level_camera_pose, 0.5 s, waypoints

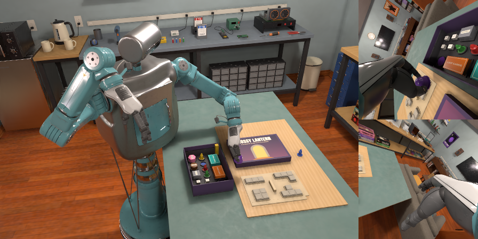R -158 483 682, 0 100 0, 66 0 -75, 96, tips 15 -12 123, 21 106 124, 4 106 125. L 209 851 955, 27 95 -17, 23 10 97, 15, tips 15 -25 124, 15 -66 125, 7 -45 63. Base. Camera 958, -3 56 83, 100 6 0
R460621421500600500566500425096t500500500i500500500m500500500 L552713489527595483523510597015t500500500i500500500m500500500 B500500500

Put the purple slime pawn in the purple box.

L536713475517595474554513583000t501490498i502510498
